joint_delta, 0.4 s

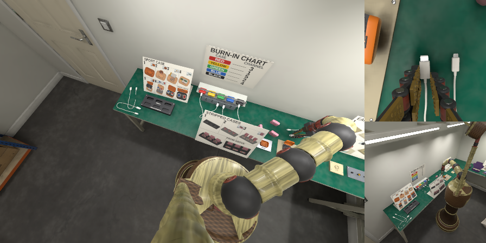R joints 42 84 -1 49 0 47 -150, 619 -526 34, 0 0 -100, 95 31 0, 15. Torso joints 428. Base. Camera 34 202 1094, 33 13 -93, 35 -94 -1

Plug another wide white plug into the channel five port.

R476340539650497421592485 B500500500
